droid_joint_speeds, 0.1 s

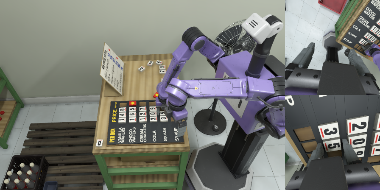R joints 143 -9 1 124 24 -22 -76, 405 -222 48, 0 0 -100, 94 -34 1, 54. L joints 159 3 28 78 20 -102 58, 500 100 404, 0 0 -100, 0 -100 0, 94. Torso joints 787. Base. Camera 801 624 1262, -20 -63 -75, -93 35 -5

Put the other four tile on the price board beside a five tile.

[0.22, 0.30, -0.40, 0.10, -0.12, -0.18, -0.59, 0.43, 0.00, -0.01, 0.00, -0.01, 0.00, -0.01, 0.00, 0.00, -0.001, 0.000, 0.000, 0.00]
